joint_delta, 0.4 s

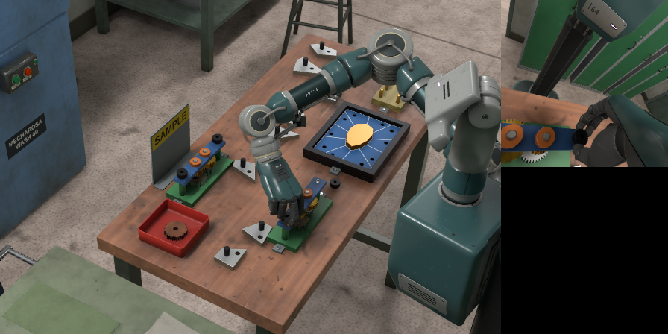R joints 108 19 -114 92 -34 80 73, 410 33 85, -2 1 -100, -96 28 2, 17, tips 14 31 124, 24 64 126, 6 63 124, -10 41 62, -22 40 56. Torso joints 640. Base. Camera -361 1112 1347, 48 -59 -65, -76 -65 3

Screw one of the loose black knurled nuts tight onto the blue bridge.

R533566463575524338671485t501521493i498487496m500494498r500501496l501501498 B500500500
